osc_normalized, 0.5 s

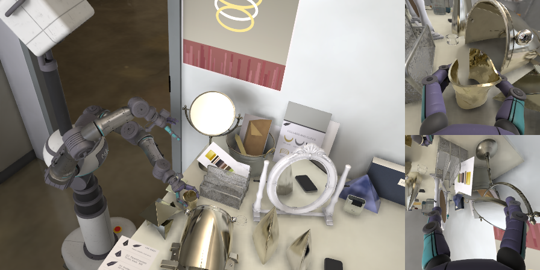R 439 -56 261, 71 22 -67, -29 96 0, 83, tips 0 -50 96, 8 49 96, -8 49 97. L 515 -188 42, 77 -58 -25, -60 -80 0, 48, tips 0 33 96, 8 -25 97, -8 -27 97. Camera 609 -1022 1048, -6 77 -64, 99 11 4

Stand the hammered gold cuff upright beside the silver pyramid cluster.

[0.000, 0.000, 0.000, 0.000, 0.000, 0.000, -1.00, 0.000, 0.000, 0.000, 0.000, 0.000, 0.000, 0.000, 0.000, 0.000, -0.146, 0.112, 0.075, 0.000, 0.000, 0.000, -0.59, 0.000, 0.059, 0.000, 0.000, -0.083, 0.001, 0.000, -0.070, 0.001]
